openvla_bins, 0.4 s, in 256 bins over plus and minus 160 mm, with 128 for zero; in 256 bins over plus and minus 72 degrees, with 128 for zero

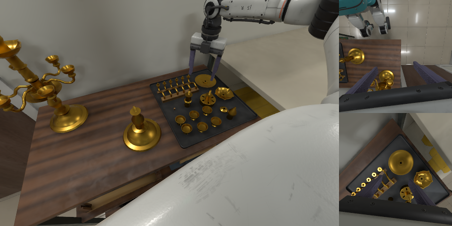R 151 -183 640, 0 63 78, 89 36 -29, 95. L -422 9 187, 0 62 78, -85 42 -33, 128. Base. Head -32 52. Camera 476, 0 -62 -78

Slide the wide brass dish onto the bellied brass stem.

158 122 171 128 127 127 246 128 128 128 128 128 128 255 128 128 128 128 128
